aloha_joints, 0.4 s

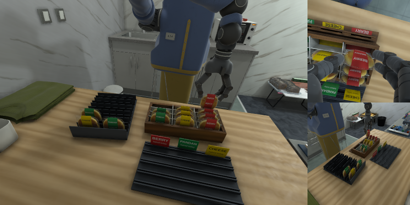R joints 118 -4 -104 109 -66 21 97, 532 249 161, 0 0 -100, -30 95 0, 64, tips 0 -44 177, 15 39 177, -15 47 178. Torso joints 604. Base. Camera 1167 160 503, -79 -23 -57, -31 95 5
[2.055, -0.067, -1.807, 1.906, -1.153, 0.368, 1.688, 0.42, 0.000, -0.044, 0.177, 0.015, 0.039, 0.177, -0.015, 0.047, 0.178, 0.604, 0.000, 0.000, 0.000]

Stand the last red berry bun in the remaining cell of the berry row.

[2.024, -0.074, -1.840, 1.926, -1.123, 0.297, 1.692, 0.32, 0.000, -0.038, 0.175, 0.015, 0.039, 0.177, -0.015, 0.038, 0.177, 0.604, 0.000, 0.000, 0.000]
